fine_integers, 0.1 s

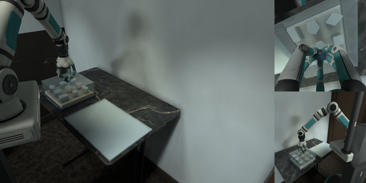R 309 504 883, 0 0 -100, 79 62 0, 25, tips 0 -20 145, 20 -6 145, 13 18 146, -12 17 146, -19 -6 146. Base. Camera 255 -662 1455, 37 77 -51, 91 -41 4
30923,50430,88285,-13700,-28254,9,2549,0,-1988,14502,2009,-633,14545,1262,1758,14589,-1197,1691,14566,-1856,-602,14587,0,0,0

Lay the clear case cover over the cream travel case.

30849,50381,88174,-13820,-28188,-164,1051,0,71,13226,-986,427,12448,-810,-775,12386,803,-835,12448,1151,479,12386,0,-2,1
